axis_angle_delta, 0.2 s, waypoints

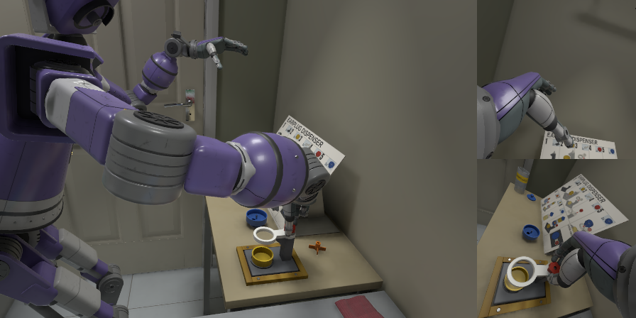R 494 -368 113, 0 0 -100, 69 73 0, 26, tips 16 25 124, 23 67 126, 6 67 125, -10 43 56. L 563 139 452, 37 -83 -41, -85 -11 -52, 96, tips 15 12 123, 21 -106 124, 4 -106 125, -13 -107 122. Base. Camera 102 -815 532, 43 81 -40, 89 -45 6

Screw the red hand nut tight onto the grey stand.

right position: 0.0 0.0 0.0; rotation: -0.01 0.00 1.00 44.4; gripper: 3.7; thumb: -0.1 -0.5 0.0; index: 0.0 0.6 0.0; middle: 0.0 0.6 0.0; ring: 0.0 -0.2 0.7
left position: 0.0 0.0 0.0; rotation: -0.08 -1.00 -0.05 0.2
base: 0.0 0.0 0.0
